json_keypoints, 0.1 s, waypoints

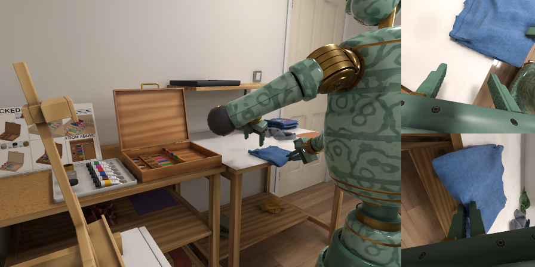R 410 -26 22, 81 7 -59, 59 5 81, 7. L 479 136 111, 37 -36 -86, -91 -34 -25, 70. Base. Camera -382 841 397, 87 -44 -23, -45 -89 0
{"right": {"points": [313.6, -34.7, 92.4, 402.4, -26.8, 10.9, 418.1, -25.3, 32.6]}, "left": {"points": [435.1, 179.6, 213.9, 438.3, 121.0, 99.9, 520.2, 151.2, 122.3]}, "base": [0.0, 0.0, 0.000]}

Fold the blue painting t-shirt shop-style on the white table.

{"right": {"points": [299.3, -36.0, 65.7, 403.7, -26.5, 6.2, 413.2, -25.7, 27.5]}, "left": {"points": [435.8, 179.2, 213.7, 438.4, 120.9, 99.6, 520.6, 150.4, 122.0]}, "base": [0.1, -0.1, 0.000]}
